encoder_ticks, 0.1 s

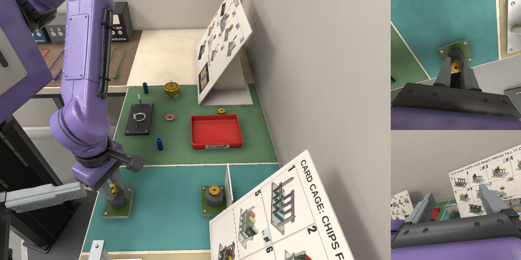R joints 153 100 25 135 46 14 45, 522 -226 1109, 83 55 -8, 52 -81 -26, 94. L joints 123 -4 50 99 110 58 50, 402 -52 875, 0 0 -100, -21 -98 0, 23. Torso joints 730. Base. Camera 679 -286 1380, -21 66 -72, 96 29 -2
3793,3190,2337,3585,2568,2203,2557,94,3447,2003,2620,3178,3301,2712,2612,23,730,0,0,2048

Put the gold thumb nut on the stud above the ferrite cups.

3793,3190,2337,3585,2568,2203,2557,94,3440,2000,2616,3175,3298,2705,2616,13,730,0,0,2048
